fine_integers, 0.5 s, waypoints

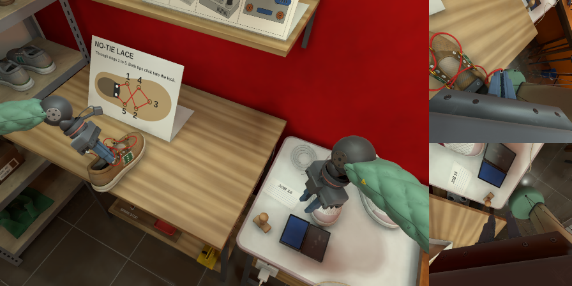R 570 -432 196, -11 24 -96, -90 -44 0, 24. L 610 175 147, -9 -63 -78, -87 -33 36, 5. Base. Camera 151 -287 928, 60 16 -79, 24 -97 -1
56964,-43155,19572,-25302,15729,3371,2368,61027,17517,14702,21262,-12987,3507,517,0,0,0

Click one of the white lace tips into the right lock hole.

56975,-43103,19583,-25309,15734,3372,2368,62328,19794,15673,14221,-17454,7333,0,3,1,-4
